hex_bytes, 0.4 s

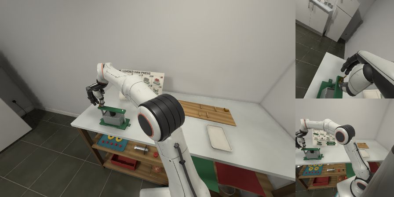R -347 458 569, -1 100 0, -87 -1 50, 35, tips 17 39 176, 34 95 178, 9 95 178, -14 57 94, -31 55 84. Base. Camera 625, 0 59 81, 100 0 0

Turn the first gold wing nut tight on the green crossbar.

86899480A8057F785DCDD82A802802800800800800800800800800800800800800800800800
